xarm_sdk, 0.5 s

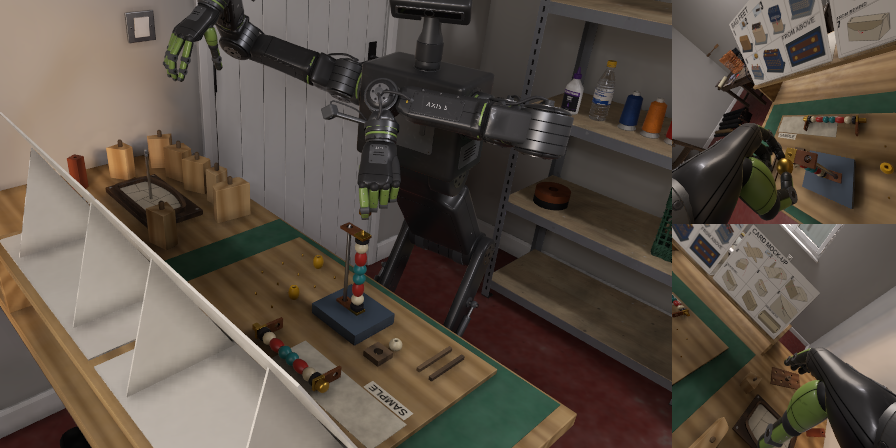R 417 -365 402, 0 0 -100, 100 0 0, 96, tips 15 -12 123, 21 106 124, 4 106 125, -13 107 122, -28 104 102. L 474 152 245, 0 1 -100, -85 -53 0, 9, tips 17 -30 107, 18 -62 108, 6 -45 63, -10 -43 55, -22 -42 51. Base. Camera 1345 712 817, -70 -51 -50, -61 79 5
right.set_servo_cartesian([417.3, -365.1, 401.7, -179.9, 0.0, 90.0])
right.set_gripper_position(850)
right.move_thumb(15.0, -12.0, 123.1)
right.move_index(21.1, 105.6, 124.2)
right.move_middle(3.9, 106.3, 125.3)
right.move_ring(-12.5, 106.7, 121.6)
right.move_little(-28.1, 104.4, 102.2)
left.set_servo_cartesian([473.7, 151.8, 244.9, -179.8, 0.4, -57.7])
left.set_gripper_position(77)
left.move_thumb(17.4, -29.8, 106.6)
left.move_index(18.4, -62.4, 108.3)
left.move_middle(6.2, -44.6, 62.8)
left.move_ring(-10.0, -43.3, 55.5)
left.move_little(-21.8, -42.1, 50.8)
base.move(0.0, 0.0, 0.0)

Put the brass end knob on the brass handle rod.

right.set_servo_cartesian([417.3, -365.3, 401.6, -179.9, 0.0, 90.0])
left.set_servo_cartesian([499.8, 166.0, 239.1, -179.5, 0.4, -52.2])
left.set_gripper_position(0)
left.move_thumb(17.4, -35.2, 103.8)
left.move_index(19.8, -53.3, 104.0)
left.move_middle(6.3, -44.6, 62.8)
left.move_ring(-10.1, -43.7, 55.3)
left.move_little(-21.2, -41.7, 51.1)
base.move(0.2, 0.1, 0.0)
